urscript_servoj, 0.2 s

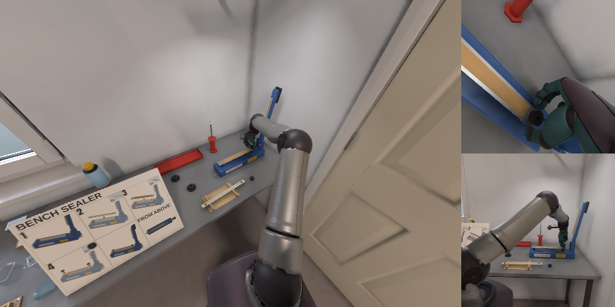R joints 33 59 29 55 -26 46 -33, 711 -224 829, -15 -31 -94, 92 31 -25, 39, tips 16 19 124, 24 73 125, 6 74 125, -10 40 66, -22 39 59. Torso joints 568. Base. Camera 23 128 1461, 71 -22 -67, -29 -96 0
servoj([0.5736, 1.0252, 0.5134, 0.9580, -0.4600, 0.8000, -0.5770])
rq_move(150)
set_thumb([0.016, 0.019, 0.124])
set_index([0.024, 0.073, 0.125])
set_middle([0.006, 0.074, 0.125])
set_ring([-0.010, 0.040, 0.066])
set_little([-0.022, 0.039, 0.059])
set_torso([0.568])
set_base([0.000, 0.000, 0.0000])

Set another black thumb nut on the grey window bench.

servoj([0.6873, 1.0445, 0.6565, 0.9833, -0.4013, 0.7881, -0.8070])
rq_move(153)
set_thumb([0.015, 0.020, 0.124])
set_index([0.024, 0.074, 0.125])
set_little([-0.021, 0.039, 0.059])
